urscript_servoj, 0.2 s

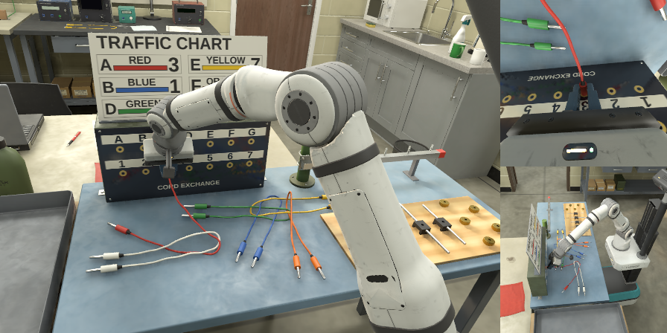R joints -27 32 86 -22 40 46, 687 260 958, 47 -3 -88, 7 100 0, 13. Torso joints 407. Base. Camera -108 362 1464, 79 -33 -52, -34 -94 8
servoj([-0.4714, 0.5561, 1.5060, -0.3850, 0.6915, 0.7943])
rq_move(225)
set_torso([0.407])
set_base([0.000, 0.000, 0.0000])

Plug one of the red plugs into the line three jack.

servoj([-0.4724, 0.5553, 1.5072, -0.3914, 0.6934, 0.7983])
rq_move(255)
